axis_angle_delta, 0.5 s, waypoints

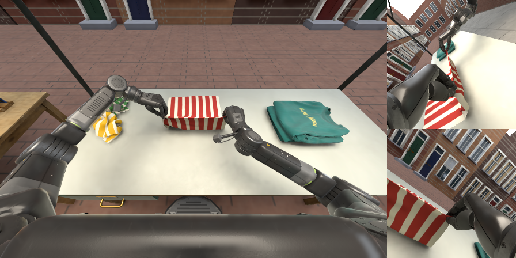R 489 -155 968, 61 5 -79, 79 6 62, 0, tips 15 42 125, 21 51 126, 5 49 126, -13 47 122, -28 49 109. L 490 153 968, 0 -27 -96, 1 96 -27, 0, tips 10 -42 124, 21 -48 125, 0 -54 128, -12 -46 121, -27 -49 110. Base. Head 0 54. Camera 67 0 1447, 58 0 -81, 0 -100 0

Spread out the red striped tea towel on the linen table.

right position: -4.8 0.0 -7.0; rotation: -0.29 0.96 0.01 1.5; thumb: 0.4 3.2 -1.7; index: -0.1 -1.9 -0.9; middle: 0.0 -0.9 -0.5; ring: 0.0 0.1 0.0; little: 0.0 0.0 0.0
left position: -4.6 0.0 -7.0; rotation: 0.54 -0.05 -0.84 9.3; thumb: 0.9 -3.2 -1.6; index: -0.2 1.7 -0.8; middle: 0.4 1.4 -0.8; ring: 0.0 -0.2 0.1; little: 0.0 0.0 0.0
base: 0.0 0.0 0.0
head: -0.1 0.0
